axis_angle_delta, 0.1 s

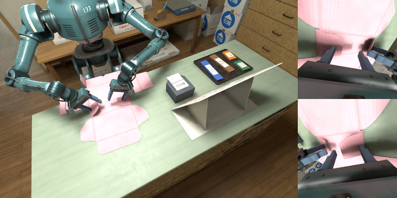R 472 -58 41, -1 50 -87, 1 -86 -50, 70. L 471 64 41, 0 -50 -87, 2 -87 50, 70. Base. Camera 1021 105 695, -58 16 -80, 33 94 -6

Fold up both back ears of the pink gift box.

right position: 0.0 0.0 -0.3; rotation: -0.98 0.19 0.00 0.7; gripper: 7.0
left position: -0.1 -0.2 -0.4
base: 0.0 0.0 0.0
